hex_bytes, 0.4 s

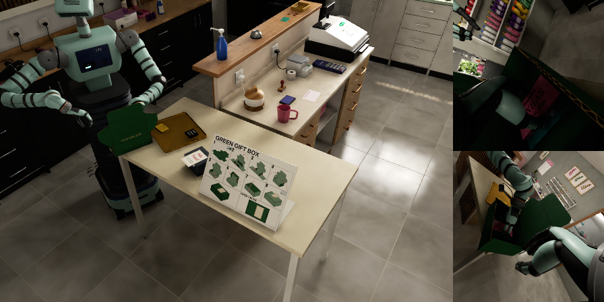R -757 1079 1478, 17 98 -9, 98 -17 -3, 26, tips 13 20 105, 18 59 105, 3 58 105. L -578 1225 1534, 13 97 -20, 84 0 55, 52, tips 13 -6 105, 18 -70 106, 4 -71 105. Base. Camera 2113, -1 65 76, 100 2 0

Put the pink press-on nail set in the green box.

800800800800800800AEB8008008008008008008008008007F681680E8008008008B57F186F8058017BE8037FE7E67FF800800800
